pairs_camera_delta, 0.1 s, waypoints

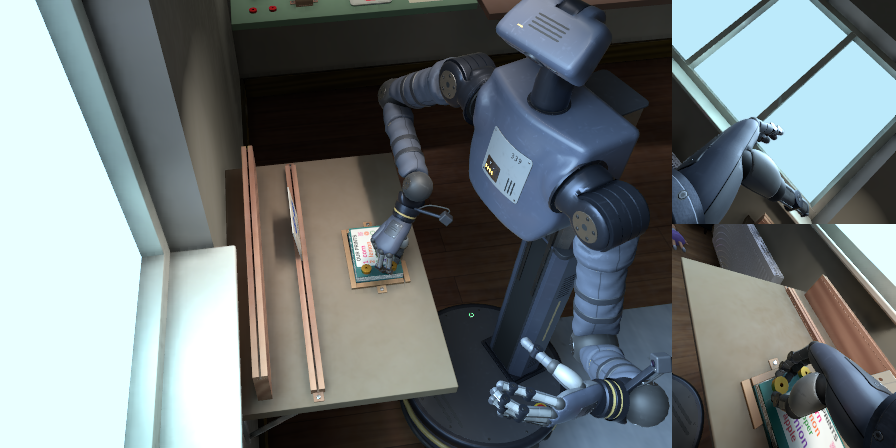R 144 104 1586, 2 66 75, -67 57 -48, 19, tips 16 29 124, 24 63 125, 6 63 126, -10 42 56, -22 42 51. L 278 219 955, -81 -51 30, 54 -44 72, 96, tips 15 12 123, 21 -106 124, 4 -106 125, -13 -107 122, -28 -104 102. Camera 1313, -2 -66 -75

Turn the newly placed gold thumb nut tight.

R: position x=-1 y=+0 z=+0 rotation rx=+0.1 ry=+9.3 rz=+11.6 grip=-15 thumb thumb_x=+0 thumb_y=+14 thumb_z=-4 index index_x=-1 index_y=-4 index_z=-1 middle middle_x=+0 middle_y=-8 middle_z=-3 ring ring_x=+0 ring_y=+0 ring_z=+0 little little_x=+1 little_y=-1 little_z=+1 | L: position x=+0 y=+1 z=-1 rotation rx=+0.0 ry=-0.2 rz=-0.2
